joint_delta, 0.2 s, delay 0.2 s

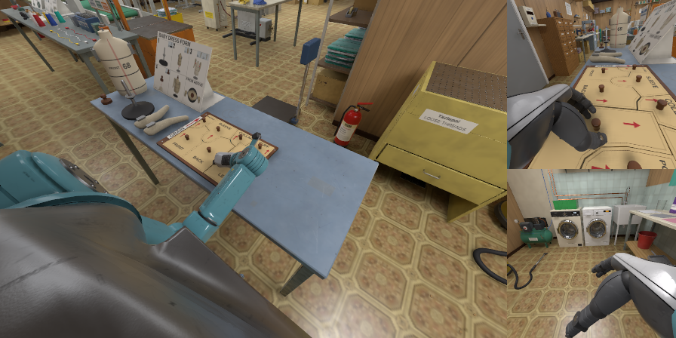R joints -23 0 -18 144 120 97 -58, 294 -311 89, 64 -18 -75, -33 -94 -6, 96, tips 15 -12 123, 21 106 124, 4 106 125. L joints 13 5 -1 104 -44 -99 121, 449 408 32, 50 28 -82, 51 -86 2, 42, tips 15 -18 124, 21 -76 125, 4 -74 125. Torso joints 314. Base. Head 38 50. Camera 126 47 565, 50 39 -77, 61 -79 0

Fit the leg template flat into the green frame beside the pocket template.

L500500500500500500500552t500527500i500473500m500470500 B500500500
